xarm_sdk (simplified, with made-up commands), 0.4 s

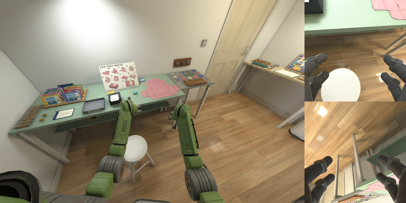R 629 -153 112, 49 -9 -87, 35 93 11, 80, tips 18 -48 147, 18 48 147, -18 48 147, -18 -48 147. L 698 200 113, 62 6 -78, 21 -97 9, 100, tips 18 58 147, 18 -58 147, -18 -58 147, -18 58 147. Base. Camera 119 6 728, 75 5 -66, 6 -100 0
right.set_servo_cartesian([629.0, -152.9, 112.1, 173.0, 29.3, 156.0])
right.set_gripper_position(541)
right.move_thumb(18.4, -48.1, 147.0)
right.move_index(18.4, 48.2, 147.0)
right.move_middle(-18.4, 48.2, 147.0)
right.move_ring(-18.4, -48.2, 147.0)
left.set_servo_cartesian([697.9, 199.9, 112.7, 173.7, -38.3, 16.0])
left.set_gripper_position(675)
left.move_thumb(18.4, 58.0, 146.5)
left.move_index(18.4, -58.1, 146.8)
left.move_middle(-18.4, -58.1, 146.8)
left.move_ring(-18.4, 58.0, 146.6)
base.move(0.0, 0.0, 0.0)

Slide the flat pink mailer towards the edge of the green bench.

right.set_servo_cartesian([628.5, -153.6, 157.2, 173.0, 29.2, 156.0])
right.set_gripper_position(545)
right.move_thumb(18.4, -48.0, 147.0)
right.move_index(18.4, 48.5, 147.0)
right.move_middle(-18.4, 48.5, 147.0)
right.move_ring(-18.4, -48.5, 147.0)
left.set_servo_cartesian([697.4, 199.9, 157.3, 173.7, -38.2, 16.0])
left.set_gripper_position(676)
left.move_thumb(18.4, 58.1, 146.8)
left.move_index(18.4, -58.1, 147.0)
left.move_middle(-18.4, -58.1, 147.0)
left.move_ring(-18.4, 58.2, 146.8)
